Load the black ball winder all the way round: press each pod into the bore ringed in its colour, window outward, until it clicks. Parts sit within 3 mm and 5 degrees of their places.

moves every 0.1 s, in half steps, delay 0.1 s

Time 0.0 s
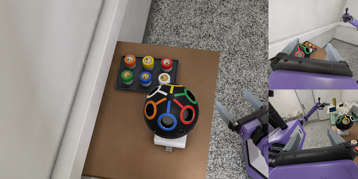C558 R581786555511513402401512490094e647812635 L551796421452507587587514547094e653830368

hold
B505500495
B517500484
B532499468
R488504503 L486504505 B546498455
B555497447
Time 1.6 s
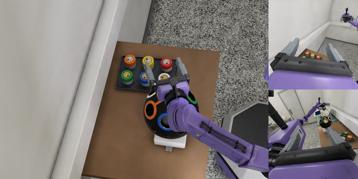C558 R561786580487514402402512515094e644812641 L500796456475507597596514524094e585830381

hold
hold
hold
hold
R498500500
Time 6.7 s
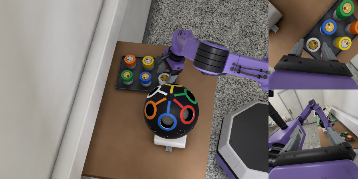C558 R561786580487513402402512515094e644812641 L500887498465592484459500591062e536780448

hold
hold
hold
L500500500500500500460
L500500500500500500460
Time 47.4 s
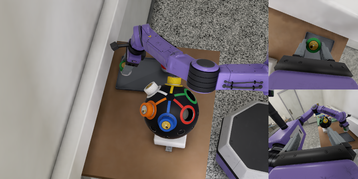C558 R561786580487513402402512515094e644812641 L461870505461592501502500600047e531794440

hold
hold
B499500500
B493500500
B480500500
B465500501
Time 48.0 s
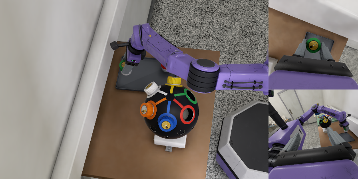C558 R562786580487513402402513515094e648812640 L462870505461592501502500600047e534794440

L510492497 B452500503
B443500503
B438499503
B437499502
B439499501
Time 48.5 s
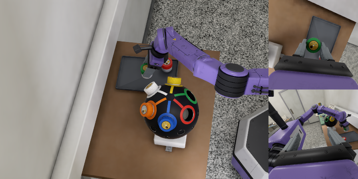C558 R589786572487513402402512515094e675812633 L489869497460592501502500600047e562794432

B445500498
B455500499
B468500499
B483500501
hold
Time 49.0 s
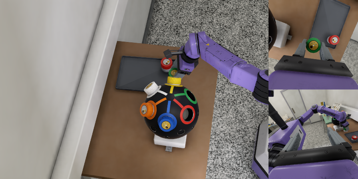C558 R612785566487513402402512515094e695812628 L512869491460592501502500600047e582794426

hold
hold
hold
hold
hold
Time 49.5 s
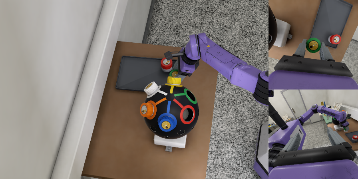C558 R611786567487513402402512515094e695812628 L512870491461592501502500600047e582794427

hold
hold
hold
hold
L504494498
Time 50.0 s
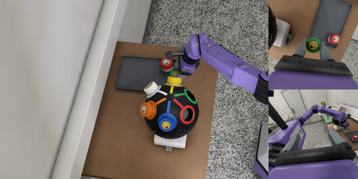C558 R611786567487513402402512515094e695812628 L511870491461592501502500600047e582794427

L513474493501496506500
L527450485499492514500
L540428480498486526500
L552418475497482534500e539428466
L558414473496478541500e543426470
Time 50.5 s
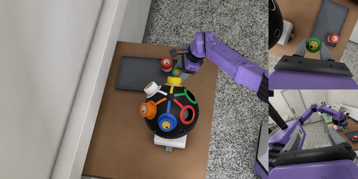C558 R611786567487513402402512515094e695812628 L515862489453588499497500600047e586785422

L557414467496476543500e546428474
L555416461496476545500e548430478
L554418453496476545500e551434481
L551422445496474547500e551440481
L550424437496474547500
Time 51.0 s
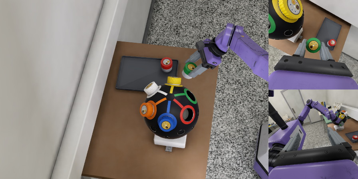C558 R611786567487513402402512515094e695812628 L526846482430571488482499598047e595772417

L546430430496474547500
L541432424496474547500
L535440417496474547500
L526444411496474545500e543466486
L516458406496476543500e533478485
